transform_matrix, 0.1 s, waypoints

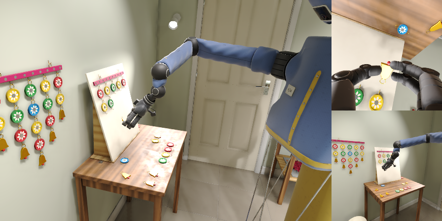R 877 -305 229, 62 -19 -76, 10 98 -17, 20, tips 0 -23 159, 15 17 160, -15 22 161. Base. Camera 770 806 720, -9 -93 -35, -100 7 6
matrix: -0.779 0.098 0.619 0.877 -0.031 0.981 -0.193 -0.305 -0.626 -0.170 -0.761 0.229; gripper: 0.020; thumb: 0.000 -0.023 0.159; index: 0.015 0.017 0.160; middle: -0.015 0.022 0.161
base: 0.000 0.000 0.000

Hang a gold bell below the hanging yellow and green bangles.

matrix: -0.669 0.120 0.733 0.919 -0.083 0.969 -0.234 -0.309 -0.738 -0.217 -0.639 0.250; gripper: 0.006; thumb: 0.000 -0.011 0.153; index: 0.015 0.009 0.156; middle: -0.015 0.010 0.155
base: 0.000 0.001 0.000
